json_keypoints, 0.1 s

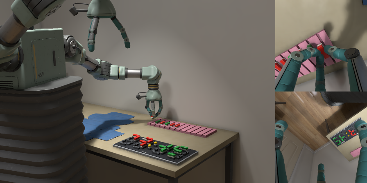R 383 -65 506, 0 0 -100, 0 100 0, 142, tips 0 -82 147, 71 41 147, -71 41 147. L 313 671 55, 0 0 -100, -94 35 0, 4, tips 0 15 145, 3 -6 144, -6 -6 142. Base. Camera 898 -1108 590, -35 91 -21, 94 35 -3
{"right": {"points": [383.0, -64.8, 626.4, 382.7, -146.1, 506.6, 382.7, 16.0, 506.3], "thumb": [0.0, -81.8, 146.7], "index": [70.7, 40.8, 146.7], "middle": [-70.7, 40.8, 146.7]}, "left": {"points": [313.4, 671.2, 175.0, 301.7, 675.4, 55.0, 324.7, 666.9, 54.9], "thumb": [0.0, 14.9, 144.8], "index": [3.4, -6.5, 144.3], "middle": [-5.7, -6.4, 142.4]}, "base": [0.0, 0.0, 0.000]}

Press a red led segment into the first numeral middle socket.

{"right": {"points": [382.9, -64.8, 626.4, 382.6, -146.1, 506.6, 382.6, 16.0, 506.2]}, "left": {"points": [313.3, 666.7, 178.9, 283.0, 678.3, 59.0, 342.9, 654.8, 58.8], "thumb": [0.0, -19.8, 118.1], "index": [-32.4, 19.1, 99.3], "middle": [28.1, 16.5, 104.0]}, "base": [-0.1, 0.1, 0.000]}
